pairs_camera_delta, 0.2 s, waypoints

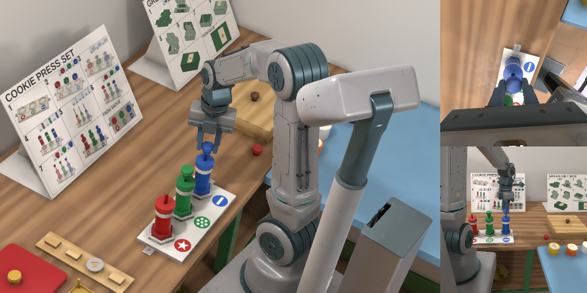R -31 -1 1826, -13 75 65, 98 21 -4, 30. Base. Camera 1367, 13 -75 -65

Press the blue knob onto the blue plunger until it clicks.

position x=+0 y=+2 z=+2 rotation rx=+0.0 ry=+0.0 rz=+0.1 grip=-13 | base forward=+0 left=+0 turn_left=+0.0
